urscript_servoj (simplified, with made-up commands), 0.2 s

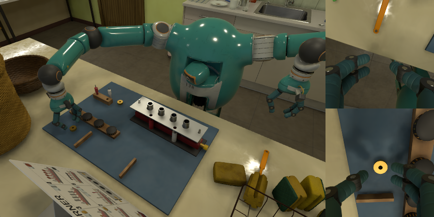R joints 80 78 -67 70 -84 89 25, 525 -470 59, -1 0 -100, -97 24 1, 36, tips 0 -27 145, 12 26 146, -12 26 146. L joints 126 102 -94 129 -64 91 -37, 319 314 190, 0 0 -100, 3 -100 0, 32, tips 0 25 145, 12 -24 147, -12 -24 147. Torso joints 469. Base. Camera 970 66 683, -71 -21 -67, -31 95 2
right: servoj([1.4039, 1.3576, -1.1610, 1.2294, -1.4722, 1.5497, 0.4360])
right: rq_move(182)
right: set_thumb([0.000, -0.027, 0.145])
right: set_index([0.012, 0.026, 0.146])
right: set_middle([-0.012, 0.026, 0.146])
left: servoj([2.1958, 1.7875, -1.6377, 2.2591, -1.1219, 1.5951, -0.6473])
left: rq_move(191)
left: set_thumb([0.000, 0.025, 0.145])
left: set_index([0.012, -0.024, 0.147])
left: set_middle([-0.012, -0.024, 0.147])
set_torso([0.469])
set_base([0.000, 0.000, 0.0000])

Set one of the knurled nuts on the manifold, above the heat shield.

right: servoj([1.3676, 1.3436, -1.1664, 1.2300, -1.4806, 1.5059, 0.4378])
right: rq_move(181)
left: rq_move(190)
set_base([0.000, 0.000, -0.0004])
